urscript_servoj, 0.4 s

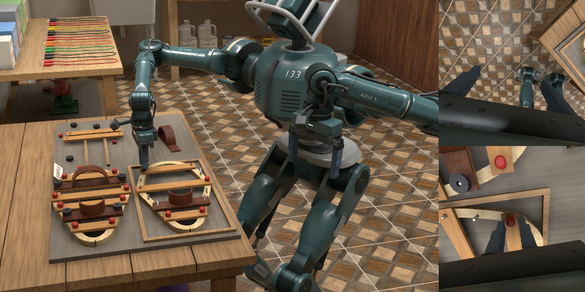R joints 98 64 -111 113 -92 76 74, 410 -291 65, 1 0 -100, -42 -91 0, 25. L joints 118 71 -93 111 107 -108 42, 380 342 274, 0 0 -100, 0 -100 0, 110. Torso joints 255. Base. Camera 1371 1055 855, -63 -66 -41, -72 69 0
servoj([1.7174, 1.1125, -1.9358, 1.9806, -1.6100, 1.3273, 1.2933]) # right
rq_move(198) # right
servoj([2.0512, 1.2468, -1.6270, 1.9295, 1.8631, -1.8832, 0.7252]) # left
rq_move(0) # left
set_torso([0.255])
set_base([0.000, 0.000, 0.0000])

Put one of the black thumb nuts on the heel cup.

servoj([1.7691, 1.3922, -1.9146, 2.0914, -1.6192, 1.4194, 1.0470]) # right
rq_move(154) # right
set_base([0.000, 0.000, -0.0001])
